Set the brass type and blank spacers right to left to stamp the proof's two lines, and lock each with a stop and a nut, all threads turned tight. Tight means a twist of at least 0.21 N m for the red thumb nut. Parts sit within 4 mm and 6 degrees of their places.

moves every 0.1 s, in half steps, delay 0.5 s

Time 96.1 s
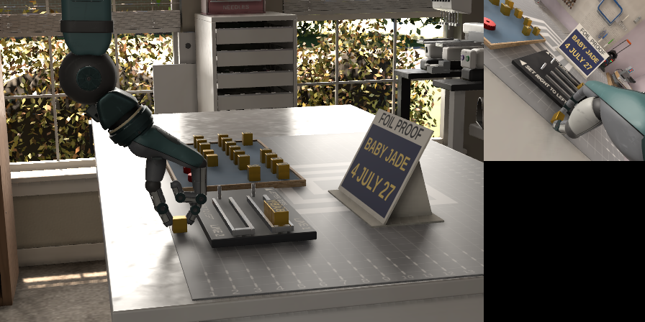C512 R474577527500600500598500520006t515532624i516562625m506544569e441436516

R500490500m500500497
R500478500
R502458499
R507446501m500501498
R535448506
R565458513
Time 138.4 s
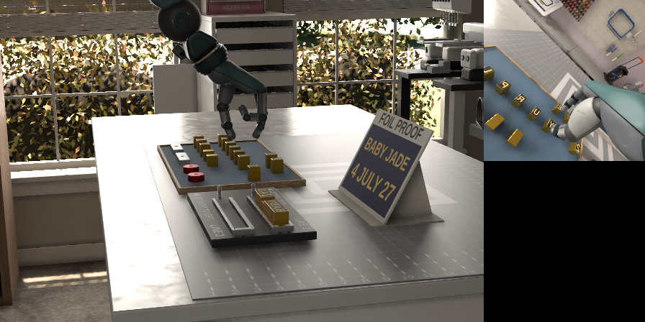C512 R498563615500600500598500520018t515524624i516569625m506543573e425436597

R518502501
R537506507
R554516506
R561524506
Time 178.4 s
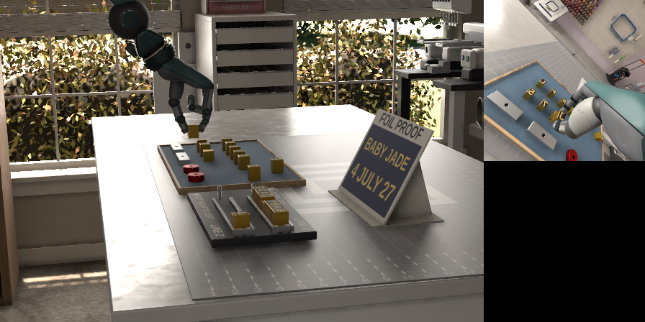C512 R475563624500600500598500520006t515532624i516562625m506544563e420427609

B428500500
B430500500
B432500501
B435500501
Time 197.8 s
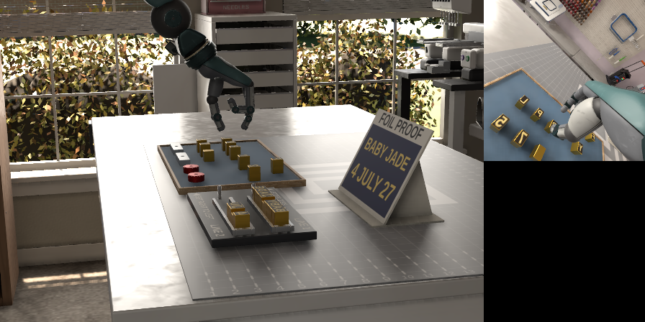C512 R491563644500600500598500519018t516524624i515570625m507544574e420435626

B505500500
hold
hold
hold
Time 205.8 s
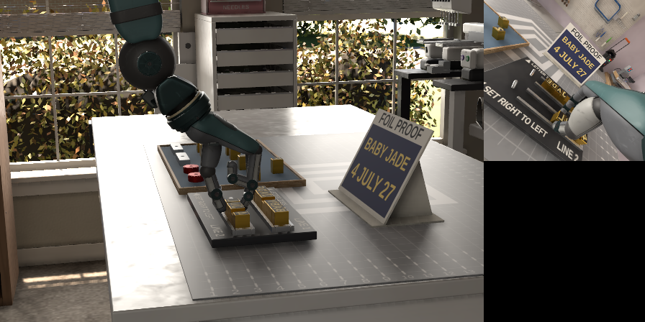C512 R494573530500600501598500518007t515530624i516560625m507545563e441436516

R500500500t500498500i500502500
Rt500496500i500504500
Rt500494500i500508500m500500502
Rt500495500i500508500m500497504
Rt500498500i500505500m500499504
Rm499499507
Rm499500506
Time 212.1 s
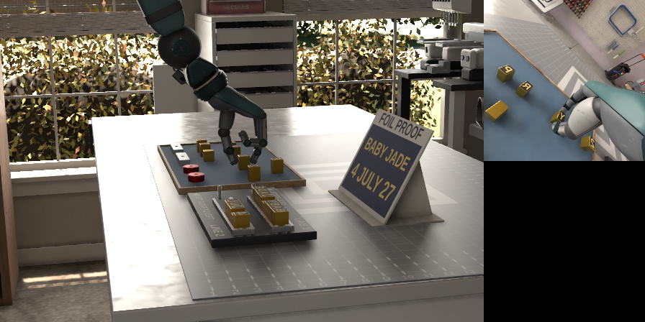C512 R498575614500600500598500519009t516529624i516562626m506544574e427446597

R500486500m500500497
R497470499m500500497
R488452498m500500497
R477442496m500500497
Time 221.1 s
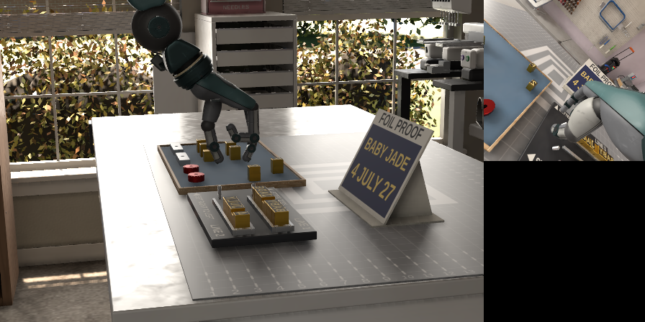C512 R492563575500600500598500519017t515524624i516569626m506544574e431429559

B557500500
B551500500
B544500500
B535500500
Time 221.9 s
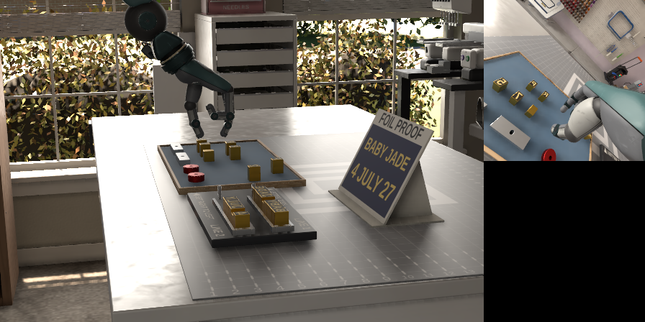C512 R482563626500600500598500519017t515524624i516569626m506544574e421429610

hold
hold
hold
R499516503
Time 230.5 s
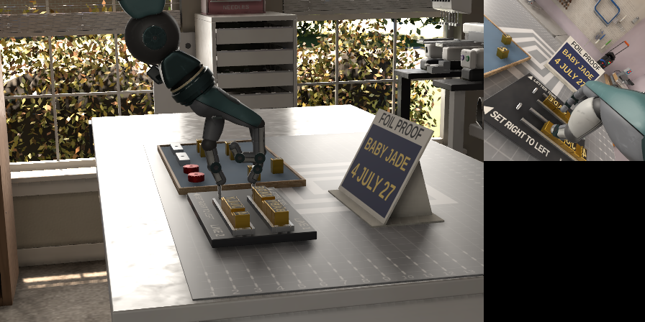C512 R498564539500600500598500518018t515524624i516570625m507543574e438430524

R500500500
hold
B501500500
R500500500500500500500 B508500500
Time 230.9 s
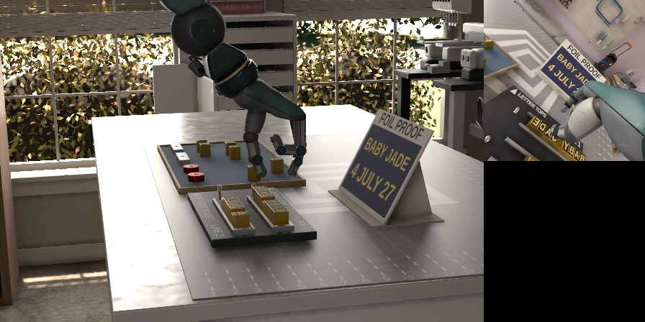C512 R511563542499600500598501519018t515524624i516570625m507544574e439435524

B520500500
B535500500
B547500500
B555500499
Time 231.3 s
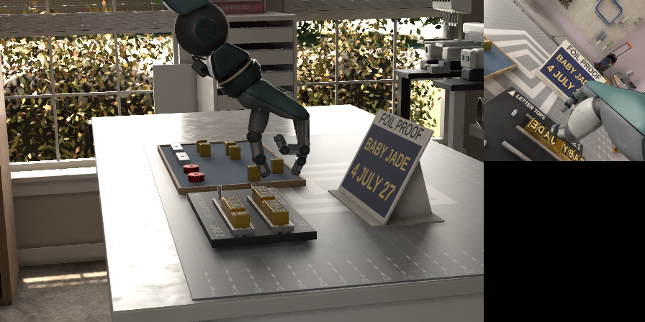C512 R511563542500600500598500519018t515524624i516570625m507544574e439435524

B560500499
B561500499
B558500500
B551500500
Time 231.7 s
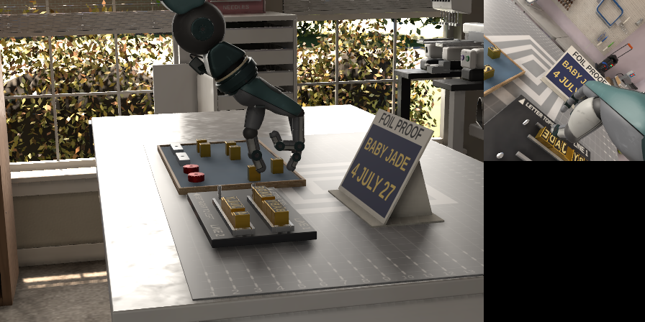C512 R509563555500600500598500519018t515524624i516570625m507544574e437435538

B540500500
B527500500
B513500500
hold
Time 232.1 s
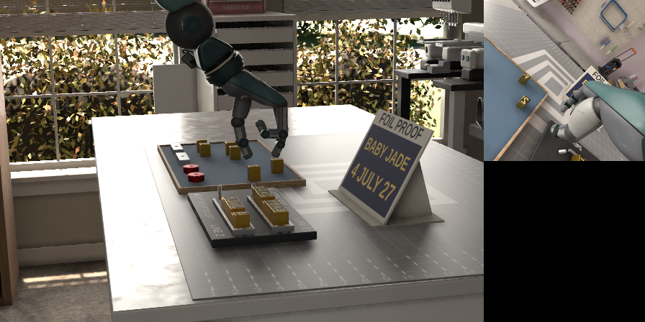C512 R504563580500600500598500519018t515524624i516570625m507544574e432435562

hold
hold
hold
R501516502
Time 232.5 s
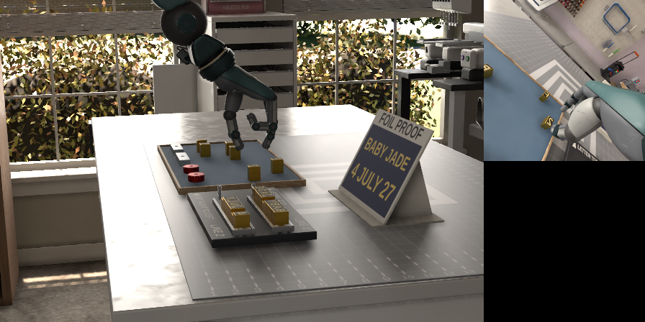C512 R501563593500600500598500519018t515524624i516570625m507544574e429435575

R502532499
R502544499500498500500
R502544499
R500534500t500504500i500496499
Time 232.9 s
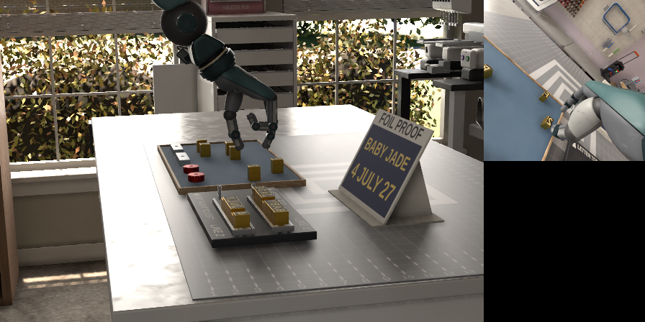C512 R501563592500600500598500519018t515524624i516570625m507544574e429435575

R498520501500500500500i499495500
R500510500t500504500
R500506500t500503500i500496500
R500502500t500503500i501495500
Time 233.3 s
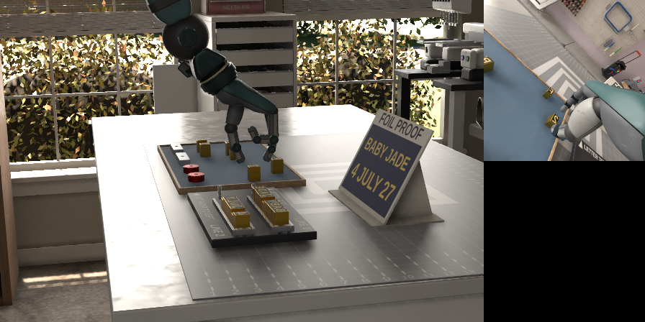C512 R502572592500600500598500519018t515524624i516570625m507544574e431443575

Rt500503500i501495500
Rt500503500i500495500
Rt500501500i500498499
Rt501506499i501494498m500500499
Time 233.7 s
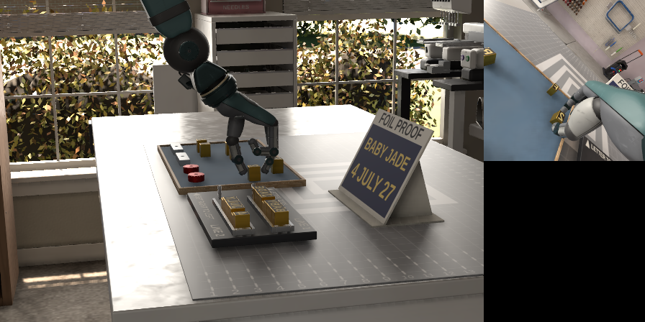C512 R502575592500600500598500519011t515528624i515565625m507544574e431446575

Rt501511496i502490496m500500497
R500498500t501513496i502489496
R500486500t501513496i502488496m500500497
R497470499m500500497
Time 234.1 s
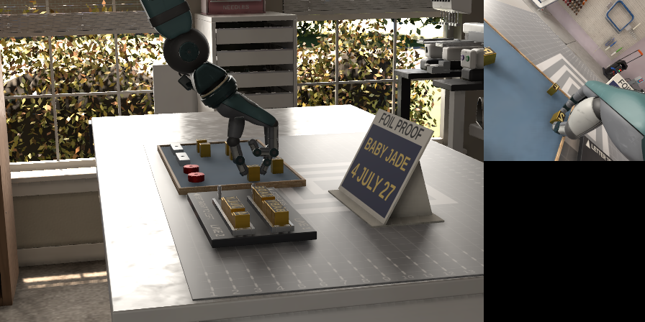C512 R502575592500600500598500519008t515529624i515562625m507544574e431446575

R488452498m500500497
R474442495m500500497
R444458490
R419482485m500500497
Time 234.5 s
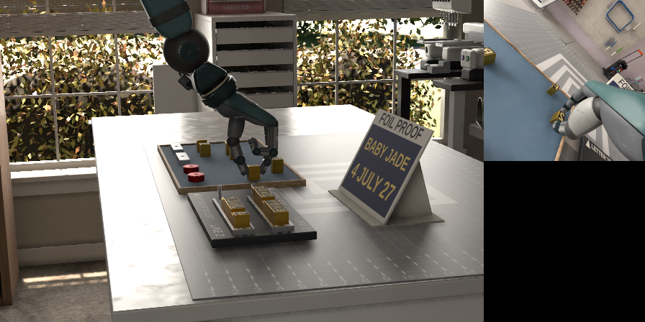C512 R502573593500600500598500519007t515531624i516561625m507544570e431445575

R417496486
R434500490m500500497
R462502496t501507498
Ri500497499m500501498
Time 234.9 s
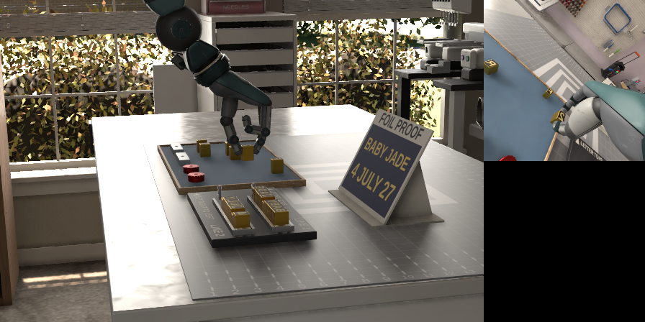C512 R493564591500600500598500519007t515531624i516561625m507544567e429433575

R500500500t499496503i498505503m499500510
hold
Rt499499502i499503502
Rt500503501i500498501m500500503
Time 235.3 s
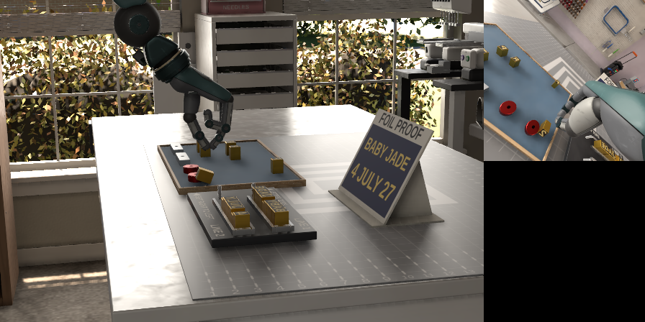C512 R482563589500600500598500519000t516540621i517552622m507544564e427427574

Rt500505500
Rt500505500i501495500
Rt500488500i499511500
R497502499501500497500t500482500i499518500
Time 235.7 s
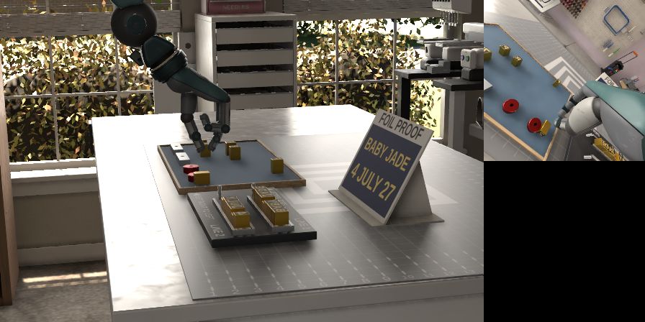C512 R482563589500600500598500519000t515537624i516556625m506544574e427427574

R496504500501500493500
R493506499502500488500
R488510498502500484500
R486516497504500479500
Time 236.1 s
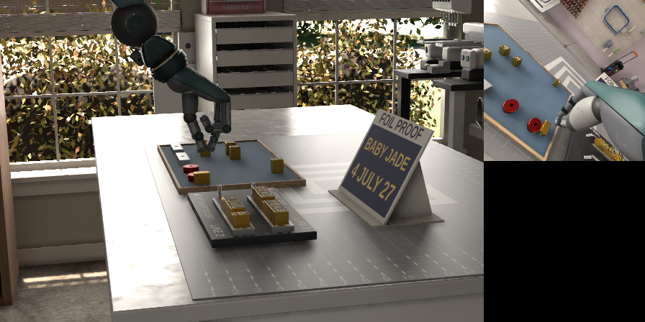C512 R482563589500600500598500519001t515535625i516558626m506543574e427427574

R487518499506500476500
R488520498505500474500
R491522499504500477500
R495522498504500483500
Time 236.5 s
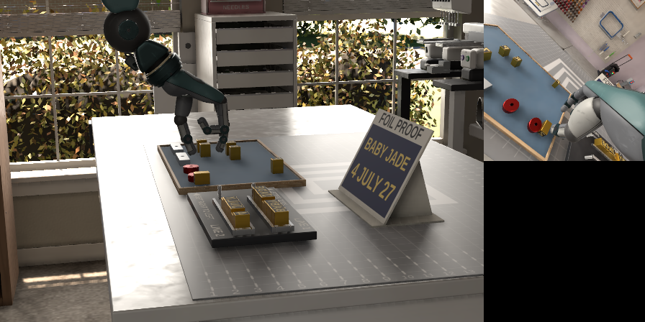C512 R480565589510600502598490519020t515523624i515572626m506543574e428429575

R497522499502500488500
R498520501
R500518500
R500514500
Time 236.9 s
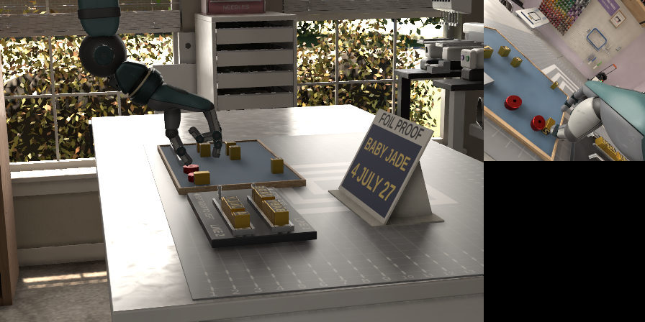C512 R479569588526596505594473519020t515523624i515572626m506543574e430437575

R500508500
R500506500
Rt500506500i500493500
R500504500
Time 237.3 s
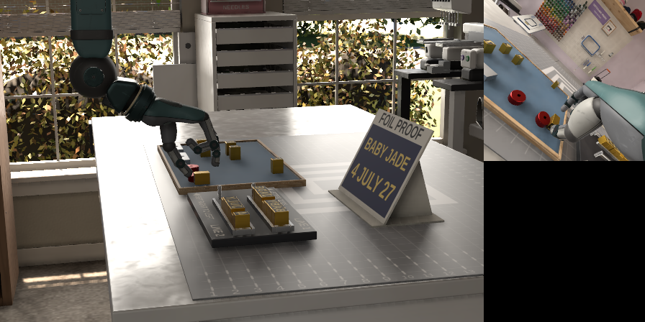C512 R479573588530595506593470519020t515522624i515572626m506543574e431443575

Rt500506500i500493499
Rt500500499i500493500
Rt500502499i500495499
Rt500507499i501492498m500500497
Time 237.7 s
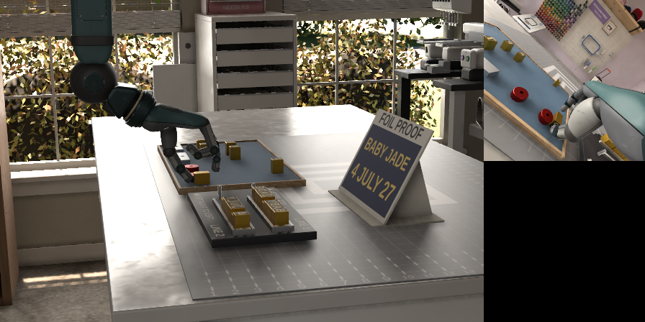C512 R479574588530595506593470519019t515524625i515571626m506543574e431445575

Rt500508499
Ri501493498m500500497
Rm500500497
R500500500500500506500i501492498m500500497
R504500500497500519500m500500497
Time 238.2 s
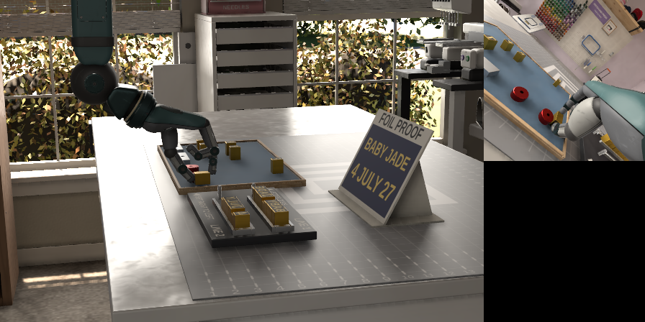C512 R479575588530595506593470519012t515527624i515564626m506544573e431445575

R509498501494500528500
R512496502495500530500t501507498m500500497
R512496502496500532500
R511498500494500533500
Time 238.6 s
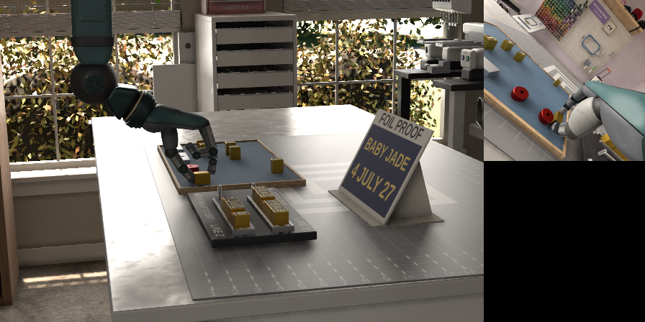C512 R479575588528596506594471518011t515528624i515564626m506544570e431444575

R513498499494500533500m500501498
R512498502493500531500
R512500502495500530500
R512500502494500533500
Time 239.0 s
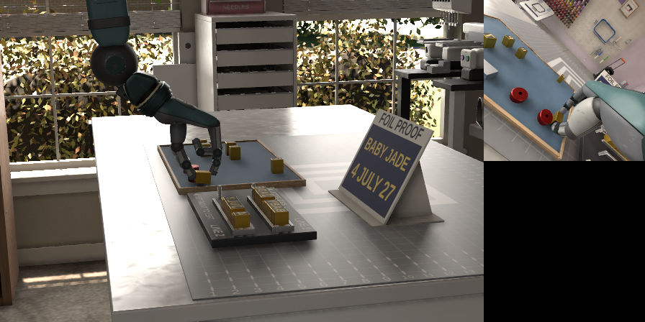C512 R480574589504600501598495519011t515528624i515564626m506544566e430438575

R512500502494500533500
R512502502493500531500
R509502501495500530500
R509502501495500530500
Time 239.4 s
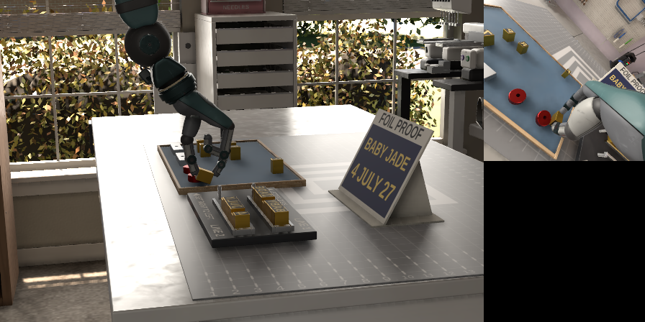C512 R482574589484599497597516519012t515528624i515564626m506545565e430436575

R510504503494500533500
R512506502494500533500
R510506503495500530500
R507506501495500530500
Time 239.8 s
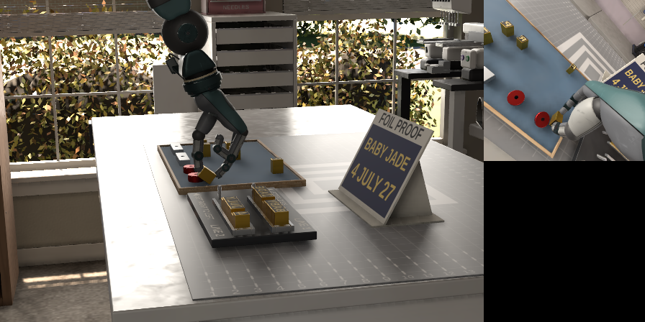C512 R483574589462592493590539518011t515528624i515564626m506545564e430440575

R504506500495500526500t500504499i500497499m500500501
R500504500497500514500t500499500i500502500m500500502
Rt499493501i499508501m500499507
Rt499491501i499511501m500497506
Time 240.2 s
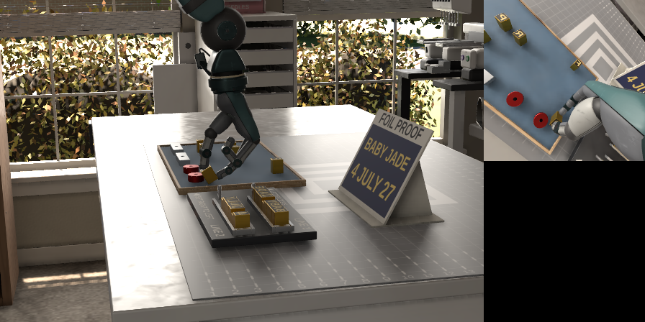C512 R485574589442580489579559515008t516530624i516561625m506545564e431453575

Ri500510500m500499507
Rt500496500i500507500
Ri500507500m500501502
Ri499507501m500501501
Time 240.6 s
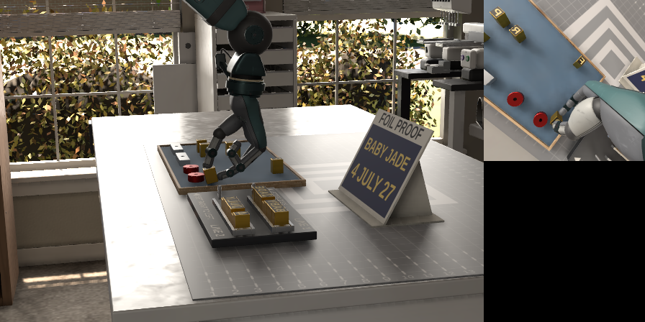C512 R486574589433573487571569514010t515529624i516564625m506544567e431464575

R503500501i499508501
R504498500500500496500
R504496500503500490500i499508501
R503494501502500484500i499508501
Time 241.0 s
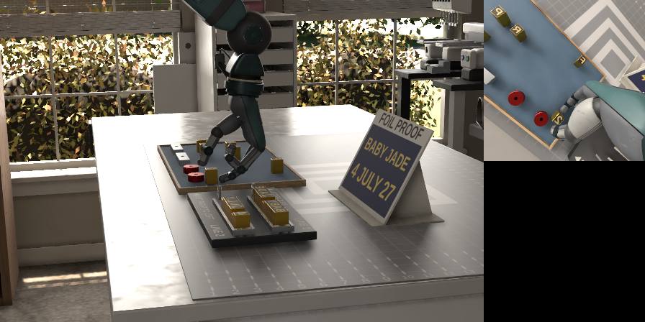C512 R485574589433573487571569514019t515522624i516569625m506543574e431464575

R500494500504500477500
R497496499505500470500
R496498500506500467500
R493498499506500465500i499502500
R493500499506500465500i500497500
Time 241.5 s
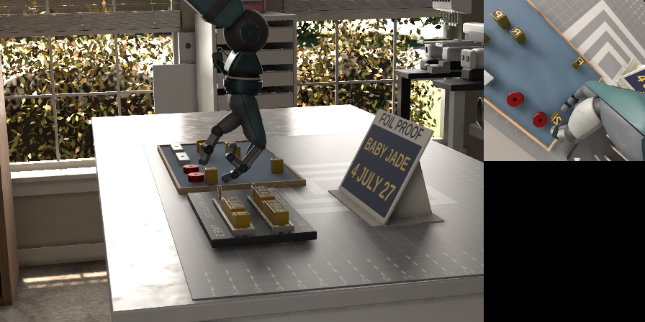C512 R486573590439578488577562515022t515522624i515573625m506544574e431458575

R493502499506500465500i500495499
R494502500506500467500t500502500i500493499
R496502500506500465500t501504499i501496499m500500499
R493502499507500465500t500502500i500497500m499500500
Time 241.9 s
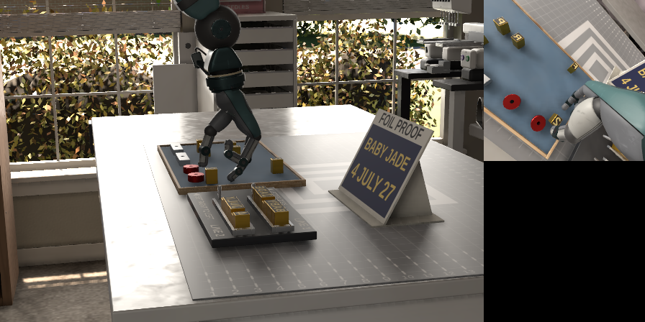C512 R486573589457590492588544517024t515522624i515577626m506544574e431444575

R493502499507500465500t500502500i500498500
R496502500506500472500t501505500i501495500m500500497
Ri501495499
Rt500505499i500495499m500500497
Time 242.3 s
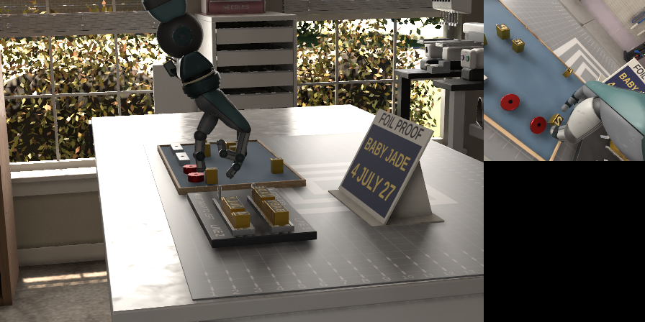C512 R486574589481598496596519519020t515523624i515571625m507544574e430438575

Rt499497501i499503501m500500502
Rt499495501i499504501
hold
Rt500498500m500500502
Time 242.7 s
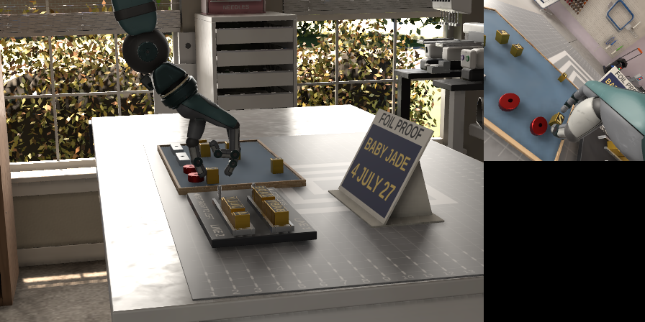C512 R485574589500600500598500519013t516527624i516566624m506544571e430438575

R498500501t500501500
R496500500i500499500
R493500499t500503500
Rt501506499i501495499m500500499
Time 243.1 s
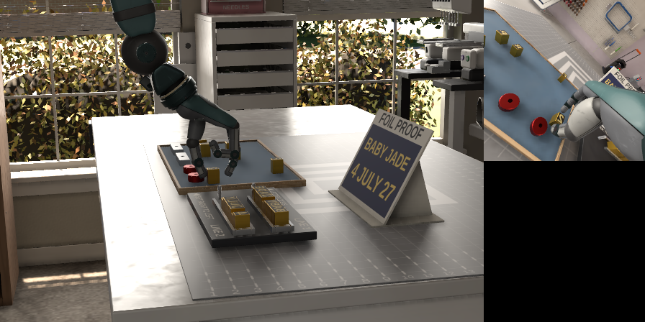C512 R485575589500600500598500519019t515523625i515570625m506543573e430438575

Rt500502500i500499500m500501500
R498500501t500506499i500495499m500500499
Rt500504500i500497500m500500501
Rt500504500
Rt500503501i500498501
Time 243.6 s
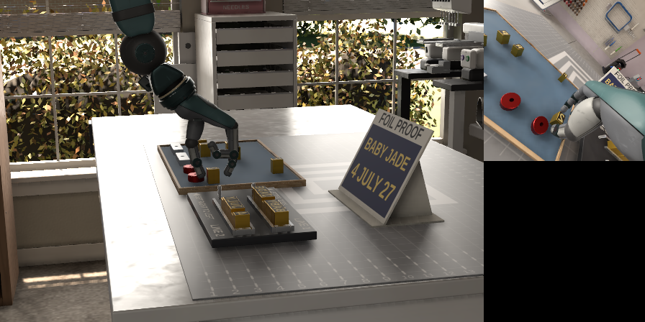C512 R484575589500600500598500519016t515525625i515570625m506543574e430438575

Rt500504500i500497500
Rt500499500i500496500
Rt500504499i500496499
Rt501509497i501492498m500500497
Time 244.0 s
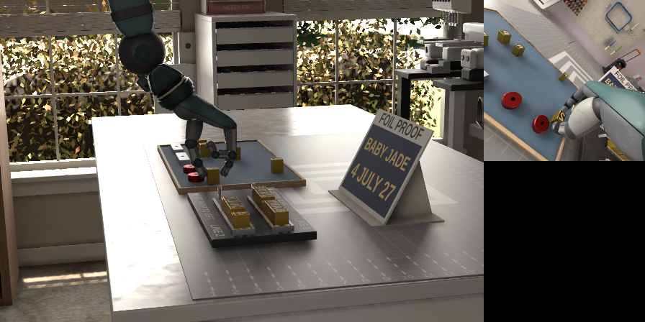C512 R484575589500600500598500519008t515531624i516565625m506543574e430438575

Rt501515495i501489496
Ri502489496m500500497
Ri502488496m500500497
Rm500500497
Ri502487496m500500497
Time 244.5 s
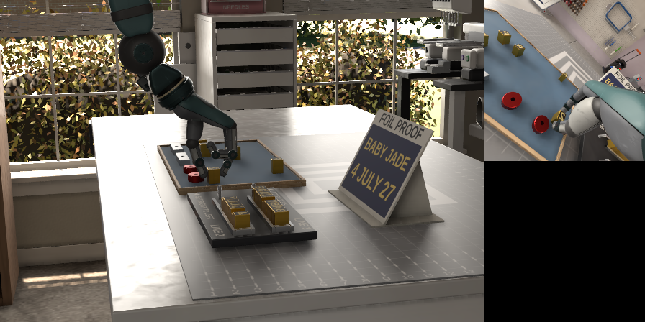C512 R484575589500600500598500519007t515531625i515563625m506543574e430438575

hold
Rm500500497
hold
R500492500m500500497
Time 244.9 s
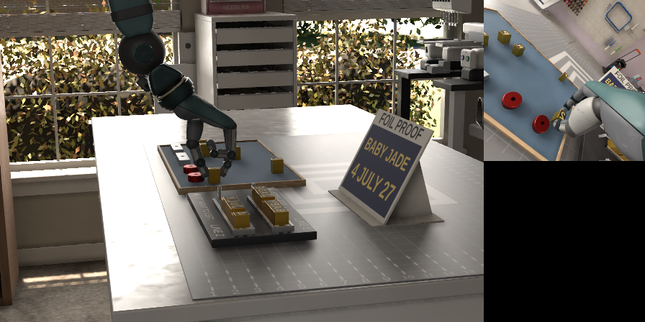C512 R484575589500600500598500519005t515534624i516563625m506543570e430438575

R500484500
R500470500m500501498
R497456499
R493454499
R484462498
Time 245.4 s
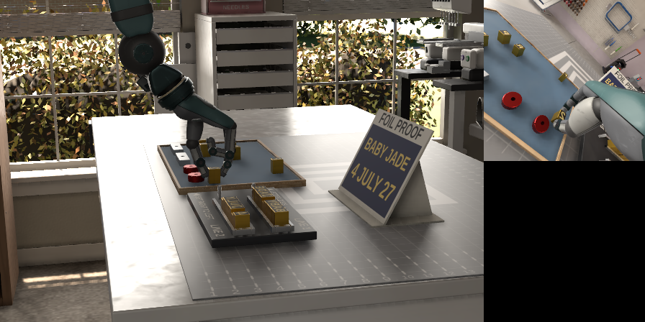C512 R484575589500600500598500519005t515534624i516563625m507543566e430438575

R485476500
hold
hold
hold
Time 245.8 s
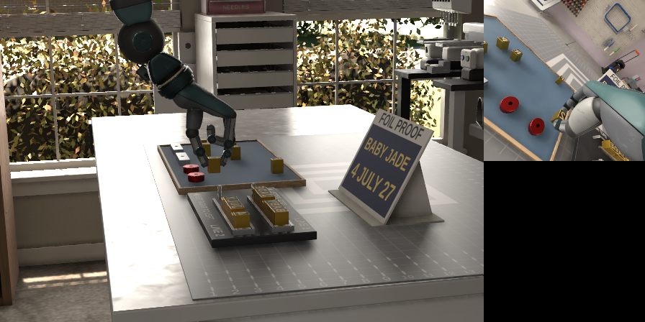C512 R484567589500600500598500519005t515534624i516563625m507544564e428430575

hold
R499500498 B495500500
B483500500
B468500500
